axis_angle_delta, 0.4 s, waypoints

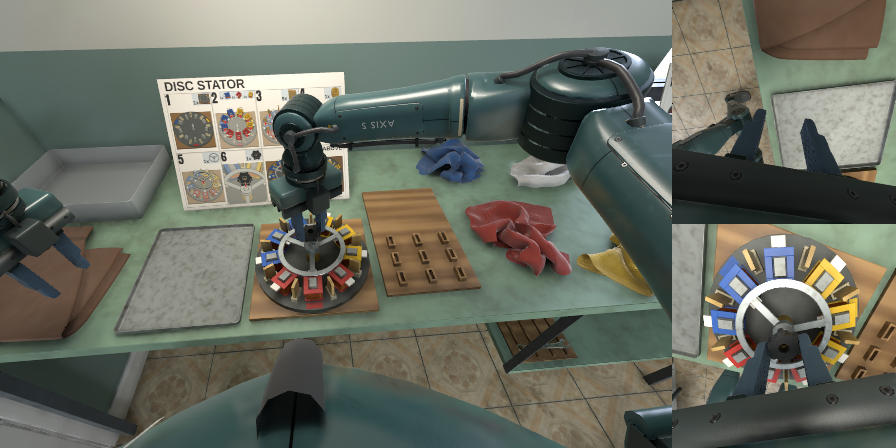R 482 0 111, 0 0 -100, 48 -88 0, 34. L 393 364 148, 0 0 -100, 93 -37 1, 41. Base. Camera 109 -9 508, 69 -7 -72, -11 -99 0

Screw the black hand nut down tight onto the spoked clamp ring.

right position: 0.0 0.0 -1.5; rotation: 0.34 -0.73 -0.60 0.1; gripper: 2.3
left position: 0.0 0.0 0.0
base: 0.0 0.0 0.0
